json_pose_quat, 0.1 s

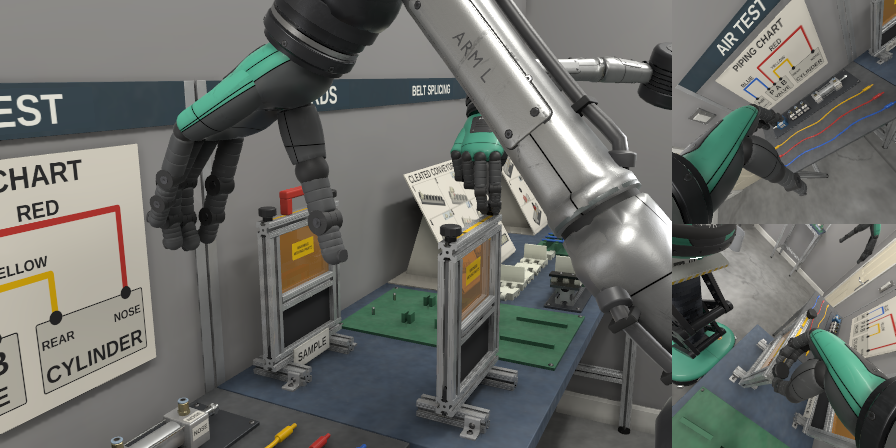R 407 -137 281, -3 -7 -100, -17 98 -6, 20, tips 15 28 124, 24 63 125, 6 63 125, -10 41 57, -22 41 52. L 381 459 360, 0 0 -100, -100 0 0, 96, tips 15 12 123, 21 -106 124, 4 -106 125, -13 -107 122, -28 -104 102. Base. Camera 105 806 465, 51 -83 -21, -85 -52 -2
{"right": {"position": [0.407, -0.137, 0.281], "rotation": [0.017, 0.083, -0.996, 0.033], "gripper": 0.020, "thumb": [0.015, 0.028, 0.124], "index": [0.024, 0.063, 0.125], "middle": [0.006, 0.063, 0.125], "ring": [-0.010, 0.041, 0.057], "little": [-0.022, 0.041, 0.052]}, "left": {"position": [0.381, 0.459, 0.360], "rotation": [0.001, 0.707, -0.707, 0.000], "gripper": 0.096, "thumb": [0.015, 0.012, 0.123], "index": [0.021, -0.106, 0.124], "middle": [0.004, -0.106, 0.125], "ring": [-0.013, -0.107, 0.122], "little": [-0.028, -0.104, 0.102]}, "base": [0.000, 0.000, 0.000]}

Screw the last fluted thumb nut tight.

{"right": {"position": [0.406, -0.138, 0.280], "rotation": [0.005, -0.174, -0.984, 0.037], "gripper": 0.005, "thumb": [0.016, 0.038, 0.121], "index": [0.024, 0.061, 0.124], "middle": [0.006, 0.059, 0.124], "ring": [-0.010, 0.043, 0.056], "little": [-0.022, 0.042, 0.051]}, "left": {"position": [0.381, 0.459, 0.359]}}
